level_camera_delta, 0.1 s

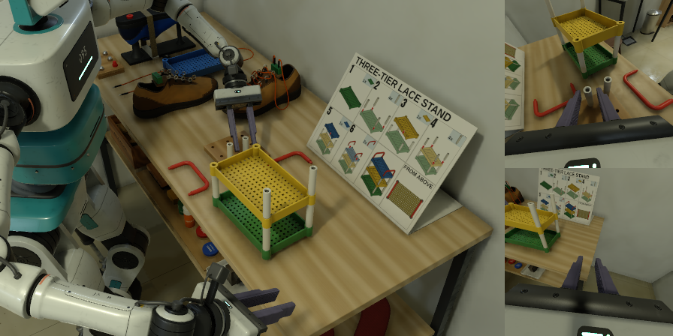R 41 817 596, 64 53 57, 66 0 -75, 30. L -27 916 1187, 15 63 -76, -98 0 -20, 38. Camera 979, -1 64 77, 100 1 0

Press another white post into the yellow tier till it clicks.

R500500500 L500500500500500500462
